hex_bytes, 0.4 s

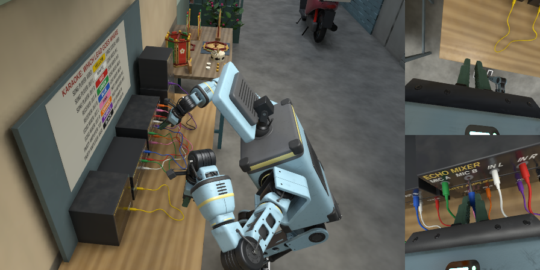R -180 1009 1400, -67 74 6, 8 0 100, 12. L -23 875 762, -23 97 2, 10 0 100, 12. Base. Camera 1934, 2 60 80, 100 -4 0

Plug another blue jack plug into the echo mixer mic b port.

882803875800800800FFF800800800800800800E52800800800
